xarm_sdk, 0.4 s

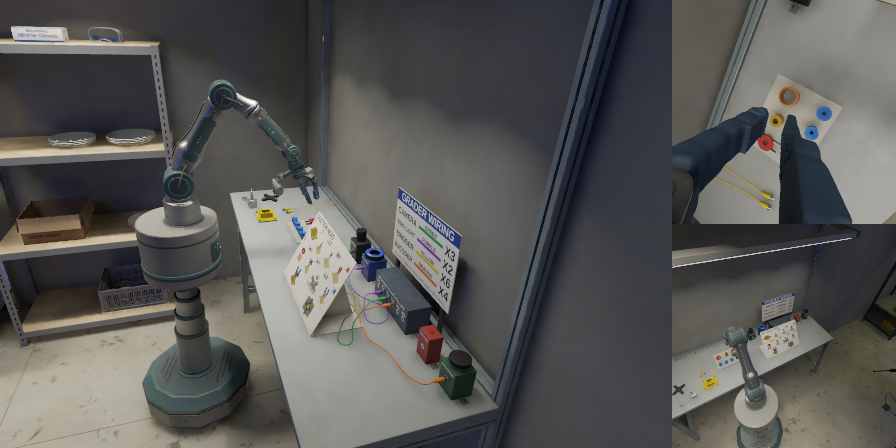R 585 145 192, 35 5 -94, -84 -43 -34, 21. Base. Camera 615 -1714 957, 4 90 -43, 100 -3 3
arm.set_servo_cartesian([585.2, 145.1, 192.1, -160.2, -6.3, -64.9])
arm.set_gripper_position(201)
base.move(0.0, 0.0, 0.0)

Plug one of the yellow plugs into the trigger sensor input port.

arm.set_servo_cartesian([556.6, 208.5, 171.1, -163.8, -11.0, -47.6])
base.move(0.0, 0.1, 0.0)
